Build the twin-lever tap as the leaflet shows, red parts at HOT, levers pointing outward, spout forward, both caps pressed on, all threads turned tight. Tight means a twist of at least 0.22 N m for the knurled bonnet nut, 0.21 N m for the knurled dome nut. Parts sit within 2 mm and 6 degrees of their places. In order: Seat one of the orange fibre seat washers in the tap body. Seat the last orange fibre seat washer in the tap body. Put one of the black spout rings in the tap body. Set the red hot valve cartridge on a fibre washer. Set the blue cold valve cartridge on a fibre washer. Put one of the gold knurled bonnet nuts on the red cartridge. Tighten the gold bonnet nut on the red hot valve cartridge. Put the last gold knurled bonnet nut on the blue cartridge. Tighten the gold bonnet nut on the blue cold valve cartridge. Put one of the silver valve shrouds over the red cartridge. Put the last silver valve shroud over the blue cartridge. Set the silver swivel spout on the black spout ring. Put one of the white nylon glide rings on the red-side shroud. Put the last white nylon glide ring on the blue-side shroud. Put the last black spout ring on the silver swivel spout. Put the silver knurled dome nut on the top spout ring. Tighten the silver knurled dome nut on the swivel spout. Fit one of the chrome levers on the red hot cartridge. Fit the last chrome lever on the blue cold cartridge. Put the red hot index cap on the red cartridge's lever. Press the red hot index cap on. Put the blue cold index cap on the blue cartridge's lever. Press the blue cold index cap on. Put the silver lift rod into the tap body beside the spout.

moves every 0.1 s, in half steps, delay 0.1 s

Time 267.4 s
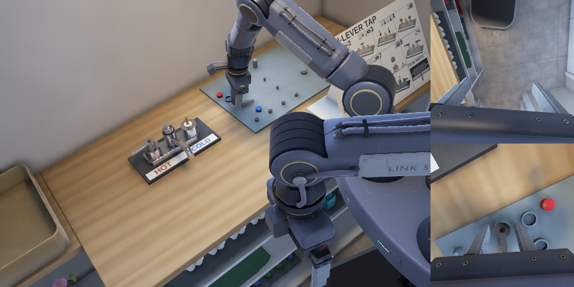C545 R484737526486599496473500596045e511619480 L512649332500600500536500407110e590587324

hold
hold
hold
hold
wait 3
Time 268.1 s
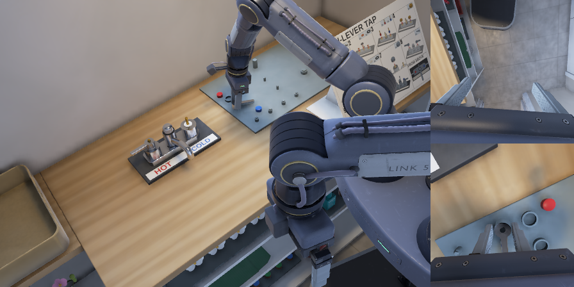C545 R484737526486599496473500596030e511619480 L512650332500600500536500407110e590587324

hold
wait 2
R504482501500500500490
R506466500
R497448492501496499500
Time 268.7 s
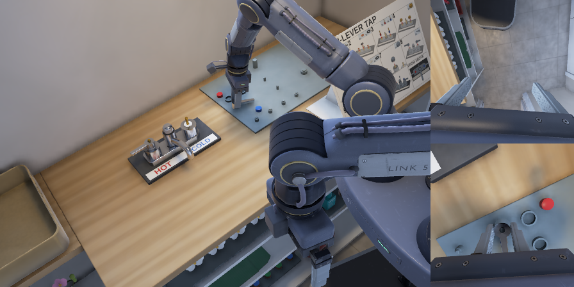C545 R485734526486599496473500596030e512617480 L512650332500600500536500407110e590587324

R484438482503492497500
R464438469504488496500
R446442455504484496500
R436448445504484493500
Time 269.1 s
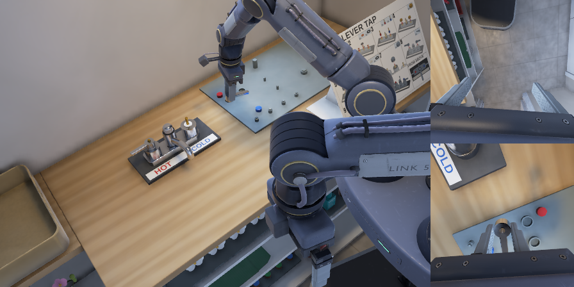C545 R475720519489599497463499593030e513611471 L512650332500600500536500407110e590587324

R433454443504484493500
R433462443503484494500
R430464440503484494500
R432470441503484494500
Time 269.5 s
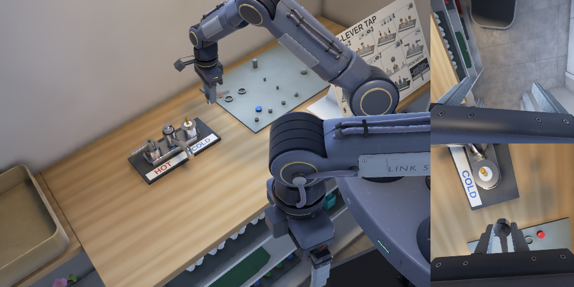C545 R460712506495600499453499588030e509610461 L512649332500600500536500407110e590587324

R429474441503484494500
R439486448503488494500
R448496453501488496500
R468510470500492497500
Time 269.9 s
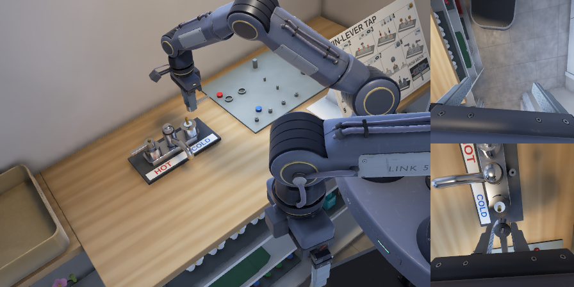C545 R447710496499600500444500583030e504614454 L512650332500600500536500407110e590587324

R484516485501494499500
R494512495
hold
hold
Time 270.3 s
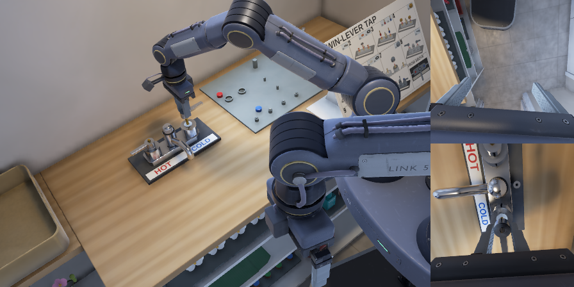C545 R445713495500600500443499582030e502617453 L512649332500600500536500407110e590587324

hold
R501502499
R501508499
R503510500
R504508498
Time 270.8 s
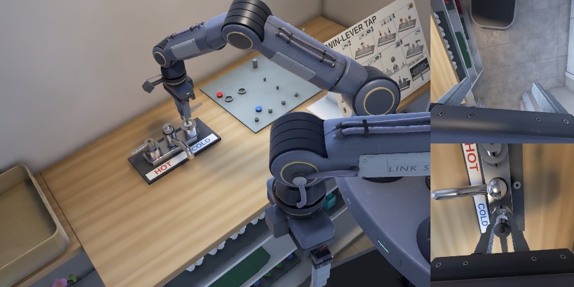C545 R445714495500600500443499582030e501618453 L512650332500600500536500407110e590587324

hold
hold
R504502498
R504500498
R504500501
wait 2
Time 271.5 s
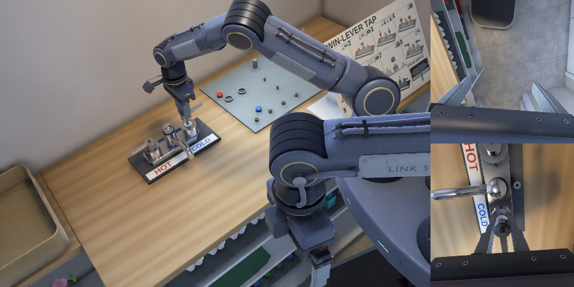C545 R445714495499600500443499582030e501618453 L512650332500600500536500407110e590587324

R501500501
hold
R501500499
R503500497
hold
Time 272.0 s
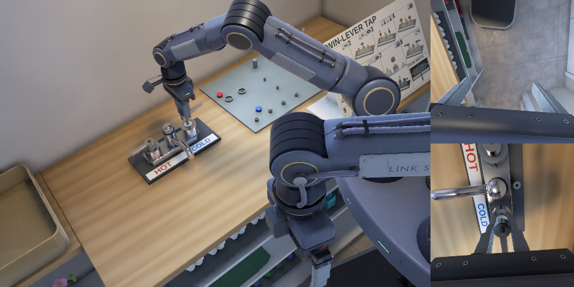C545 R445714495500600501443499582030e501618453 L512649332500600500536500407110e590587324

R504500496
R506500497
R507500498
hold
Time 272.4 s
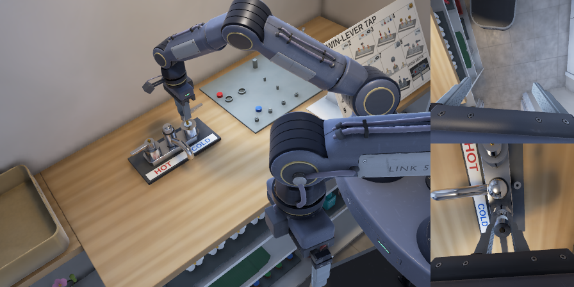C545 R446715494500600501443499582030e501618453 L512650332500600500536500407110e590587324

R503496503
hold
R500496500
hold
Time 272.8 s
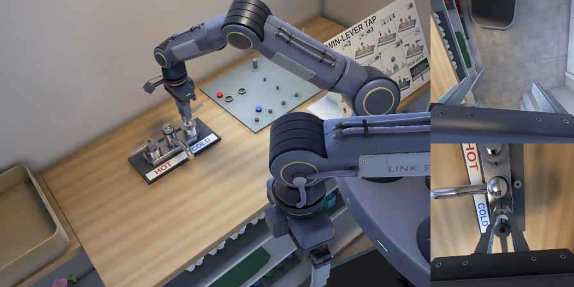C545 R446715495500600500443500582030e501618453 L512649332500600500536500407110e590587324

R501500499
hold
R501500499
hold
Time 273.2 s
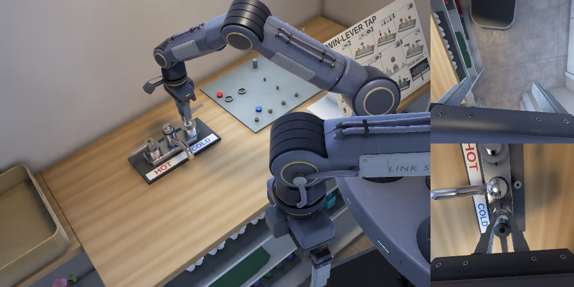C545 R446715494500600500443500582030e501618453 L512649332500600500536500407110e590587324

hold
hold
R501512499
R501524499
R503528500
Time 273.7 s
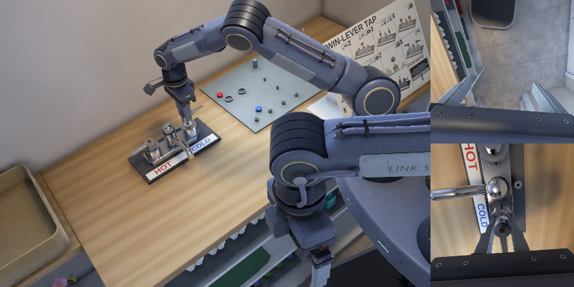C545 R446718494500600500443499582030e500619453 L512649332500600500536500407110e590587324

R503522500
hold
R501500499
hold
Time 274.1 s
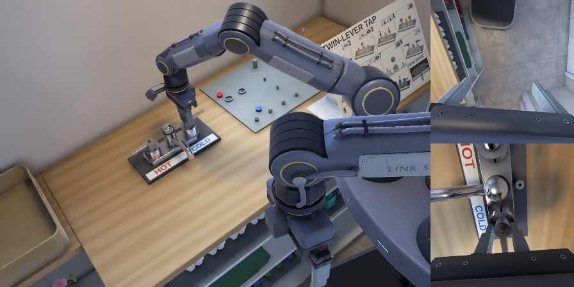C545 R446721494500600500443499582030e499621454 L512649332500600500536500407110e590587324

hold
R501498499500500500510
hold
hold
hold
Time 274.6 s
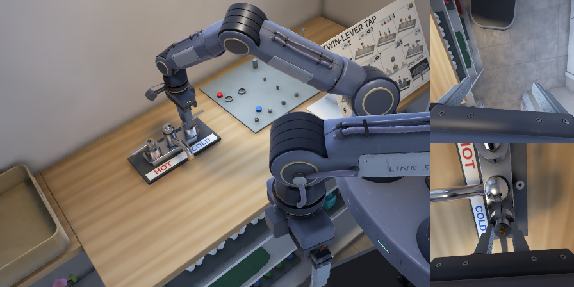C545 R445721494500600500443500582040e499621454 L512649332500600500536500407110e590587324

hold
hold
R503494500
R503478500
R504462501500498500497
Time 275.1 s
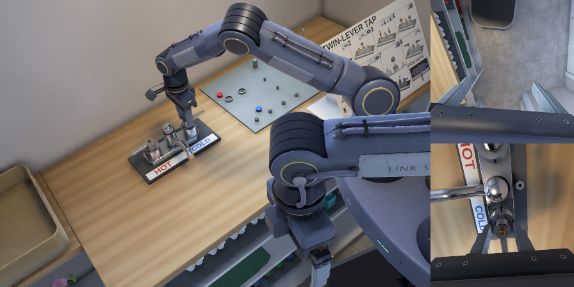C545 R445721495500600500443500582040e499620454 L512650332500600500536500407110e590587324

R509456508500490500500
R512460519500478500500
R519476535500470500500
R527490547500464500500
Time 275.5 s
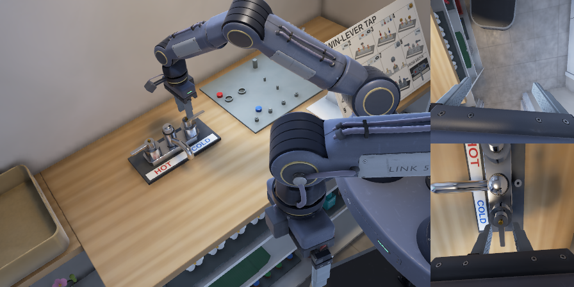C545 R447713498500600500434499575037e503616457 L512650332500600500536500407110e590587324

R530500553500462500500
R528504554500462500500
R527508553500464500500
R530510553500462500500
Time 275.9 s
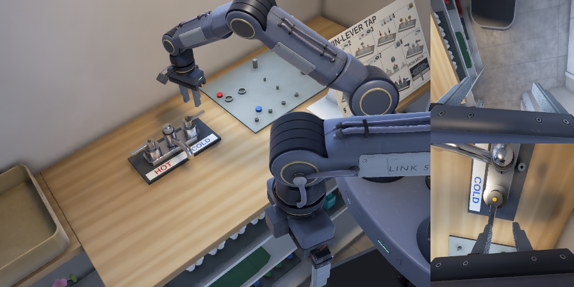C545 R453714511500600500414500551037e505617465 L512649332500600500536500407110e590587324

R528512552500462500500
R527512550500462500500
R527516550500462500500
R528516549500464500500
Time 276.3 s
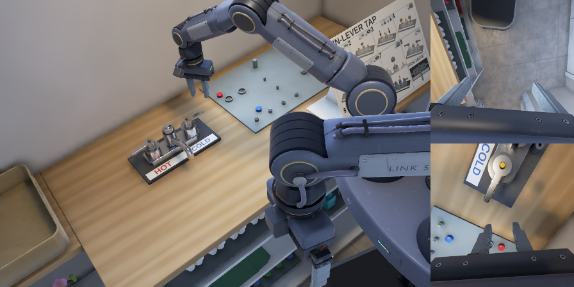C545 R458716520500600500404500528037e506619473 L512649332500600500536500407110e590587324

R527518550500462500500
R526518549501462501500
R528522549501464501500
R527522547500462500500
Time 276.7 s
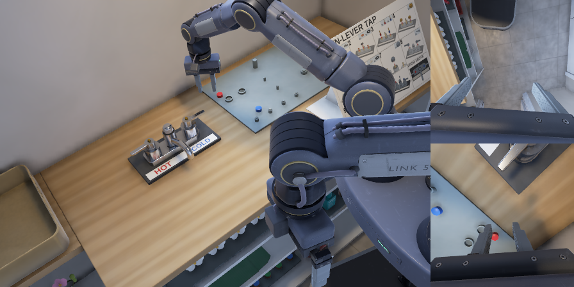C545 R463721531500600500400500500037e508623481 L512649332500600500536500407110e590587324

R525526546500462500500
R524530545500464500500
R521530536500468500500
R515528525500472500500
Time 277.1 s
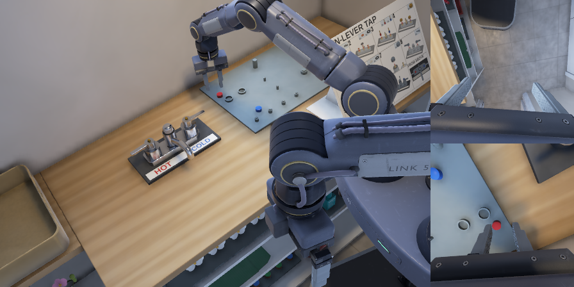C545 R468727541500600500404500473037e509629489 L512649332500600500536500407110e590587324

R510522515501478501500
R507518507501486501500
R504508501
R503500500500498500500
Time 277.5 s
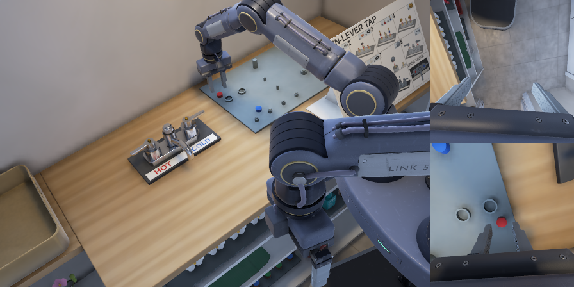C545 R470732544500600500408500460037e510632491 L512650332500600500536500407110e590587324

hold
hold
R501514499
R501528499
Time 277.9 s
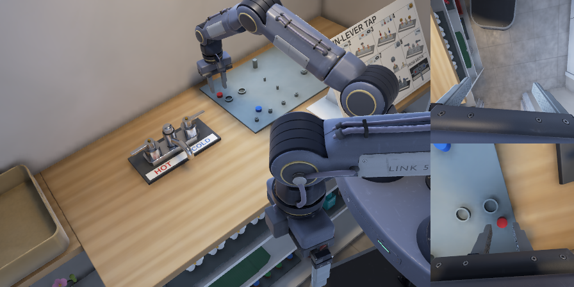C545 R470733544500600500409500459037e509633491 L512649332500600500536500407110e590587324

R503532497
R503526497
R501514499
hold
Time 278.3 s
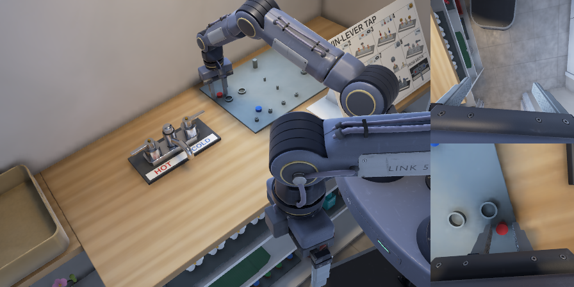C545 R470740544500600500409500459037e508636492 L512650332500600500536500407110e590587324

hold
R503496500500500500476
hold
hold
hold
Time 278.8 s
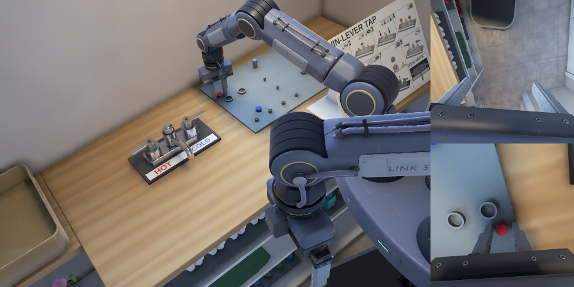C545 R470739544500600500409500459022e508636492 L512649332500600500536500407110e590587324

hold
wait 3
R501482499
R500464494
R490446482500498500500e499468477
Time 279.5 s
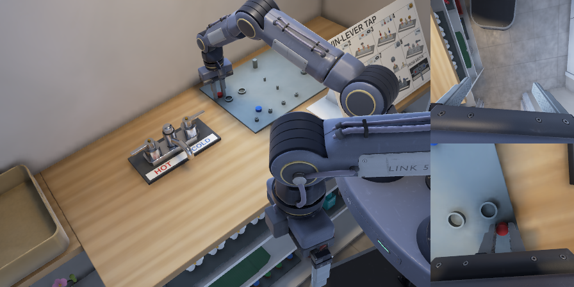C545 R470737544500600500409500459021e509634491 L512650332500600500536500407110e590587324

R479440467500494500500e496464469
R466434449500494500500
R457436438500494500500
R450440431500494500500
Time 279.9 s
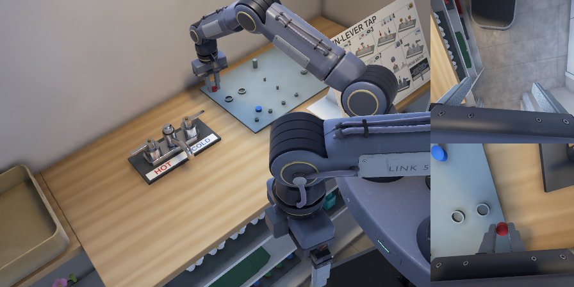C545 R464725536500600500410500456021e508625483 L512650332500600500536500407110e590587324

R448448429500494500500
R445452424500494500500
R444456420500494500500
R444464420500494500500
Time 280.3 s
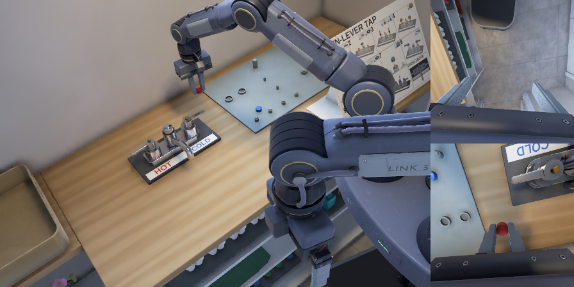C545 R452714520500600500412500452021e506620474 L512650332500600500536500407110e590587324

R442468418499492501500
R441474417499492501500
R439480415500494500500
R439488415500494500500
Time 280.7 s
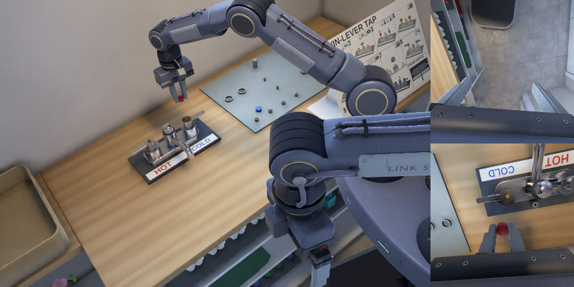C545 R439708503500600500415500448021e502621466 L512649332500600500536500407110e590587324

R438492414500494500500
R442502418500494500500
R442510418499494501500
R451520429499494501500
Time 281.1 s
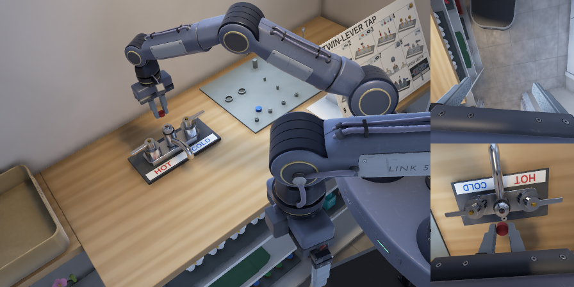C545 R426708485500600500417500444021e496628458 L512650332500600500536500407110e590587324

R460526443500494500500
R475530463501496501500
R487526479
R497514492
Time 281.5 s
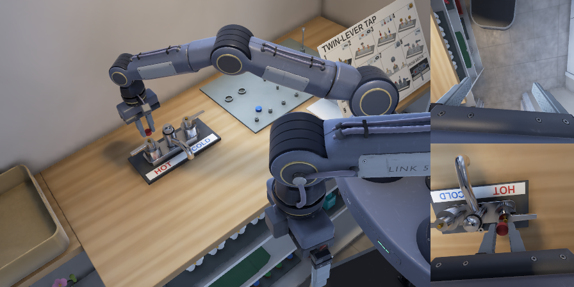C545 R418714474500600500419500441021e491636455 L512650332500600500536500407110e590587324

hold
hold
hold
R504504498
R506510500
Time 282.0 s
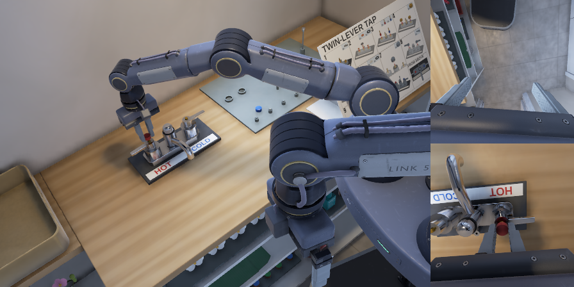C545 R417715474500600500419500441021e491636455 L512649332500600500536500407110e590587324

R504514498
R503512500
R503508500
hold
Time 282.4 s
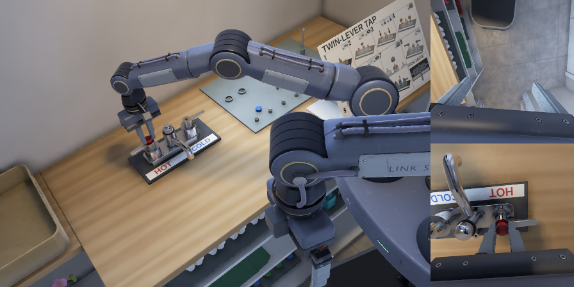C545 R417718474500600500419500441021e491637455 L512650332500600500536500407110e590587324

hold
hold
R501498499500500500510
R501498499500500500507
hold
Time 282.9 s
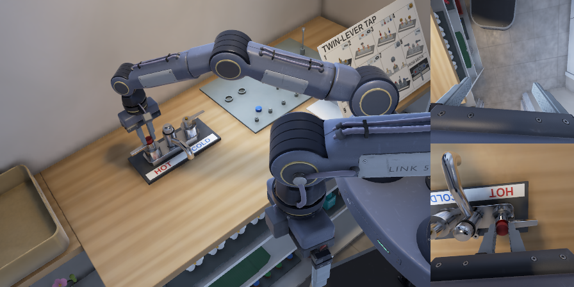C545 R417718474500600500419500441021e491638455 L512650332500600500536500407110e590587324

R503498500
R503496500
R504490498
R504484498
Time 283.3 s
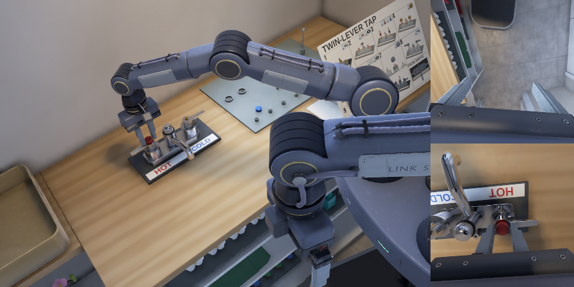C545 R418717474500600500419500441028e491637455 L512650332500600500536500407110e590587324

R504480498
R501480499
hold
R503494500
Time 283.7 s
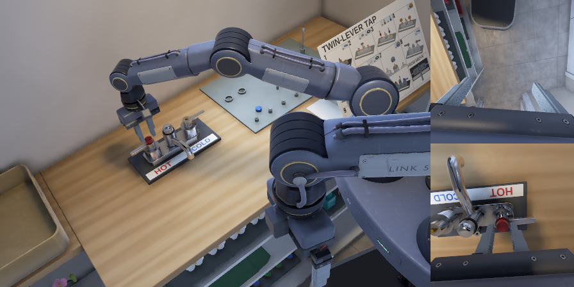C545 R417715474500600500419500441028e491636455 L512649332500600500536500407110e590587324

hold
R503498500500500500472
hold
hold
hold
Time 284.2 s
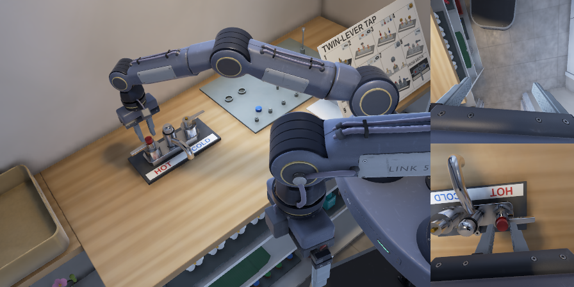C545 R417715474500600500419500441017e491636455 L512650332500600500536500407110e590587324

hold
hold
hold
R504502498
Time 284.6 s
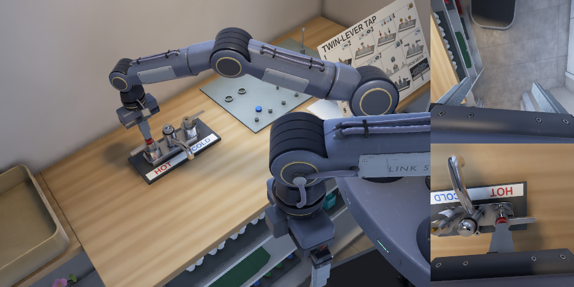C545 R417715474500600500419500441000e491636455 L512650332500600500536500407110e590587324

R504506498
R501508499
R501504499
hold
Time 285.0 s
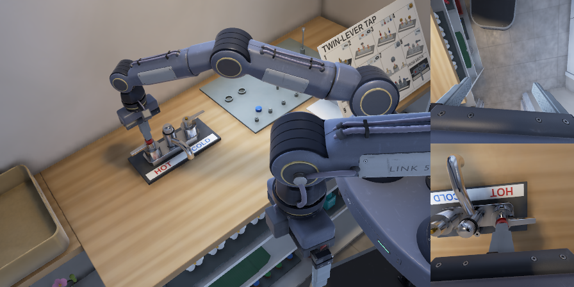C545 R418716474500600500419500441000e491636455 L512650332500600500536500407110e590587324

hold
R501508499
R501512499
R501516499
R501520499
R503524500
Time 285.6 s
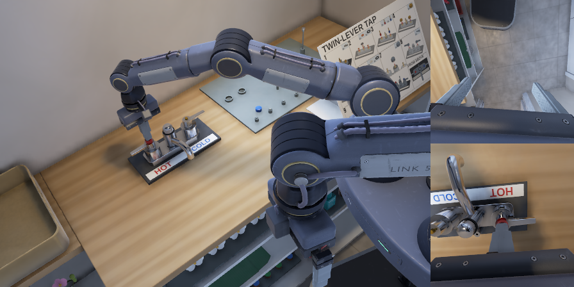C545 R418716474500600500419500441000e491637455 L512649332500600500535500407110e590587324

R501524499
R501526499
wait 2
R501510499
R504492501499500499536
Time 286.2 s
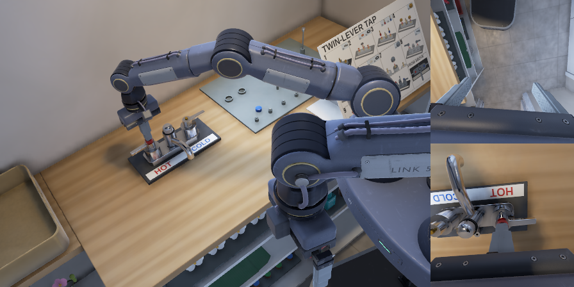C545 R418716474500600500419500441000e491637455 L512650332500600500536500407110e590587324

R517470508
R537448519499498501500
R565446531
R582462541500498500500
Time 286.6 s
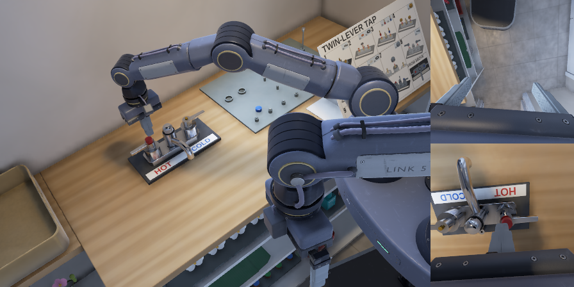C545 R422709477500600500420500440013e497625456 L512649332500600500536500407110e590587324

R591476547
R593486550500498500500
R593496547500498500500
R593502547
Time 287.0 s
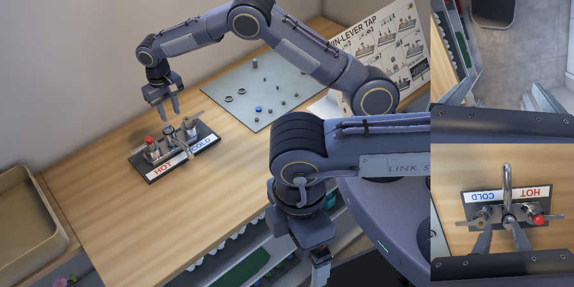C545 R442705487499600499420499439036e509610461 L512649332500600500536500407110e590587324

R593506547501498499500
R595510548
R595516548500498500500
R591522547
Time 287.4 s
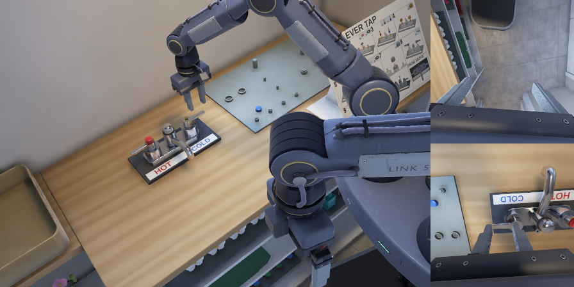C545 R461707497500600500421500438036e519603466 L512649332500600500536500407110e590587324

R591526547500498500500
R588530544
R589536545501498499500
R585540544
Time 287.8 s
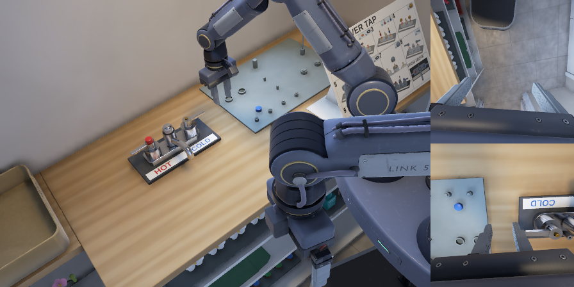C545 R481714507499600500422499437036e525601472 L512649332500600500536500407110e590587324

R582544541500498500500
R580548540
R567550533500498500500
R552548527
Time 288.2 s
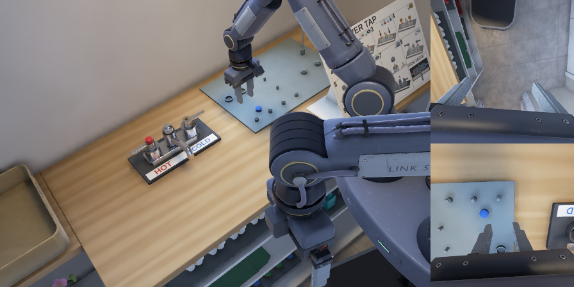C545 R497724516500600500423500436036e527604479 L512649332500600500536500407110e590587324

R534540516
R520530508
R509514503
hold
